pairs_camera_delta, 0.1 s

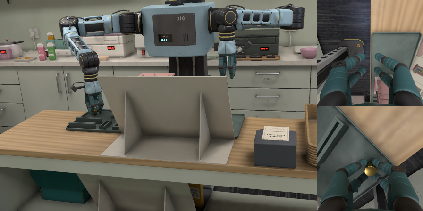R -275 21 1764, 7 95 30, -45 -24 86, 10, tips 18 -13 131, 19 12 131, -19 12 131, -19 -12 131. L 270 -124 1598, 7 95 30, -31 31 -90, 19, tips 19 18 131, 19 -18 131, -19 -17 131, -19 17 131. Base. Camera 555, -7 -95 -30

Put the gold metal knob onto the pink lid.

R: position x=+0 y=+0 z=+0 grip=-8 thumb thumb_x=+0 thumb_y=+4 thumb_z=+0 index index_x=+0 index_y=-5 index_z=+0 middle middle_x=+0 middle_y=-5 middle_z=+0 ring ring_x=+0 ring_y=+5 ring_z=+0 | L: position x=+0 y=+0 z=+0 rotation rx=+0.0 ry=+0.0 rz=+0.0 grip=+1 thumb thumb_x=+0 thumb_y=+0 thumb_z=+0 index index_x=+0 index_y=+0 index_z=+0 middle middle_x=+0 middle_y=+0 middle_z=+0 ring ring_x=+0 ring_y=+0 ring_z=+0 | base forward=+0 left=+0 turn_left=+0.0
